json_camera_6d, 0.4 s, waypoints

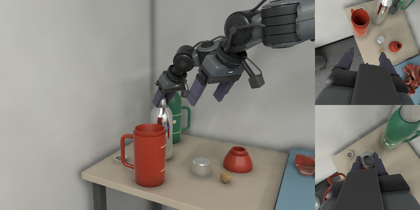R 13 -15 1080, -37 66 65, 78 -15 60, 38. L 125 -21 746, -29 68 67, 86 -13 50, 77. Base. Camera 475, 0 -97 -24
{"right": {"position": [0.013, -0.015, 1.080], "rotation": [-0.496, -0.738, 0.459, 0.785, -0.154, 0.601], "gripper": 0.038}, "left": {"position": [0.125, -0.021, 0.746], "rotation": [-0.423, -0.721, 0.549, 0.859, -0.127, 0.496], "gripper": 0.077}, "base": [0.000, 0.000, 0.000]}

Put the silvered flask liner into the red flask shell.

{"right": {"position": [-0.027, -0.153, 1.008], "rotation": [-0.713, -0.674, 0.195, 0.444, -0.218, 0.869], "gripper": 0.032}, "left": {"position": [0.125, -0.021, 0.746], "rotation": [-0.423, -0.722, 0.548, 0.859, -0.127, 0.496], "gripper": 0.077}, "base": [0.000, 0.000, 0.000]}
